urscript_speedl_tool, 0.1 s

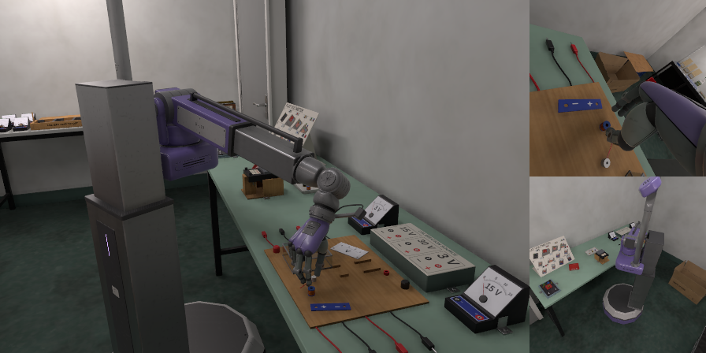R 95 545 896, 0 100 0, -67 0 -74, 31, tips 15 25 122, 23 70 123, 6 70 123, -9 32 79, -18 32 71. Base. Camera 606, -1 31 95, 100 4 0

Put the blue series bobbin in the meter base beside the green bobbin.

speedl(in_tool([-0.013, -0.007, 0.010, 0.00, 0.00, 0.00]), a=5)
rq_move(171)
set_thumb([0.000, 0.000, 0.000])
set_index([0.000, 0.000, 0.000])
set_middle([0.000, 0.000, 0.000])
set_ring([0.000, 0.000, 0.000])
set_little([0.000, 0.000, 0.000])
set_base([0.000, 0.000, 0.00])
